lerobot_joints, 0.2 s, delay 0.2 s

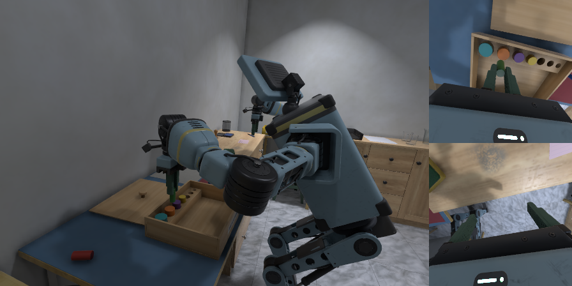R joints -52 89 110 123 104 -110 35, 357 -446 190, 0 0 -100, 0 -100 0, 110. L joints 116 73 -69 107 92 -104 34, 470 425 137, 1 0 -100, 0 -100 0, 18. Torso joints 300. Base. Camera 141 978 462, 32 -91 -25, -94 -34 5
{"right_j1.pos": -52.2, "right_j2.pos": 89.5, "right_j3.pos": 110.3, "right_j4.pos": 122.9, "right_j5.pos": 103.7, "right_j6.pos": -110.2, "right_j7.pos": 34.9, "right_grip.pos": 100, "left_j1.pos": 116.5, "left_j2.pos": 73.5, "left_j3.pos": -68.8, "left_j4.pos": 107.0, "left_j5.pos": 91.8, "left_j6.pos": -103.8, "left_j7.pos": 33.6, "left_grip.pos": 16, "t1.pos": 300.0, "forward.pos": 0.0, "left.pos": 0.0, "turn_left.pos": 0.0}

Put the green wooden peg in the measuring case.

{"right_j1.pos": -52.2, "right_j2.pos": 89.5, "right_j3.pos": 110.3, "right_j4.pos": 122.9, "right_j5.pos": 103.7, "right_j6.pos": -110.1, "right_j7.pos": 34.8, "right_grip.pos": 100, "left_j1.pos": 117.9, "left_j2.pos": 61.5, "left_j3.pos": -69.9, "left_j4.pos": 111.7, "left_j5.pos": 92.7, "left_j6.pos": -104.5, "left_j7.pos": 50.2, "left_grip.pos": 10, "t1.pos": 299.7, "forward.pos": -0.1, "left.pos": -0.1, "turn_left.pos": 0.0}
